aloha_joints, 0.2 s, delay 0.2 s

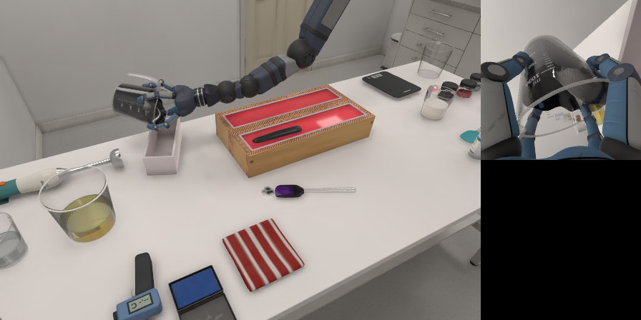R joints 3 21 57 17 3 -122, 636 -124 186, 93 -33 -14, 19 79 -58, 120, tips 0 -72 146, 62 -1 146, 0 64 146, -59 1 147. Torso joints 629. Base. Camera 754 783 704, -33 -68 -65, -90 44 -1
[0.048, 0.367, 0.990, 0.293, 0.061, -2.132, 0.80, 0.000, -0.072, 0.146, 0.062, -0.001, 0.146, 0.000, 0.064, 0.146, -0.059, 0.001, 0.147, 0.629, 0.000, 0.000, 0.000]

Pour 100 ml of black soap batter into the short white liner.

[0.048, 0.367, 0.987, 0.294, 0.070, -2.135, 0.70, 0.000, -0.028, 0.141, 0.003, 0.000, 0.126, 0.000, 0.011, 0.135, -0.002, 0.000, 0.127, 0.629, 0.000, 0.000, 0.000]
